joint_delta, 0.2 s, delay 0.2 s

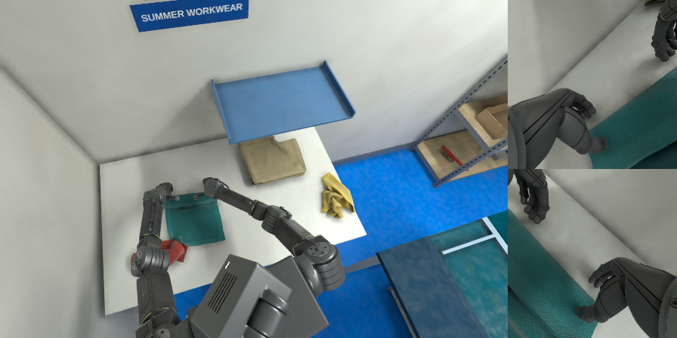R joints 39 6 -49 57 9 -59 54, 606 -54 23, -8 8 -99, 98 -15 -9, 42, tips 12 11 105, 18 67 106, 3 66 105, -10 67 102, -23 69 92. L joints 51 7 -50 31 48 -40 -1, 661 112 25, -10 -5 -99, -95 29 8, 42, tips 13 -12 104, 18 -67 105, 4 -67 105, -10 -67 102, -23 -68 92. Torso joints 837. Base. Camera 88 32 1214, 39 -25 -88, -45 -89 6

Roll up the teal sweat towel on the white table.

R500493499476498518499499t500500500i500500500m500500500r500500500l499500500 L515467511417526533446501t500500501l500500500 B500500500
